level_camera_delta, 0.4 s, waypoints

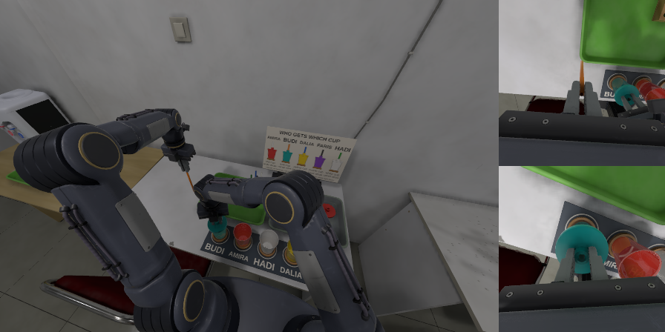R -135 653 338, 0 100 -1, 99 0 16, 20. L -265 492 490, 0 100 0, 96 0 -27, 6. Base. Camera 789, 0 70 72, 100 0 0

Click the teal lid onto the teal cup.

R499511499501500500516 L500500500500500500494 B500500500
